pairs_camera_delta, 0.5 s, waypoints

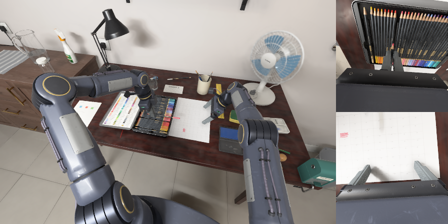R 212 11 890, -50 49 72, 21 -73 65, 110. L -79 9 819, 21 68 70, 20 -73 65, 6. Base. Camera 690, 0 -66 -75

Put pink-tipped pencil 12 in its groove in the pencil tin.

R: position x=+1 y=+2 z=+2 rotation rx=+0.1 ry=+0.2 rz=-0.2 | L: position x=-46 y=-3 z=+17 rotation rx=+1.6 ry=-4.4 rz=+3.9 grip=-6 | base forward=+0 left=+0 turn_left=+0.0
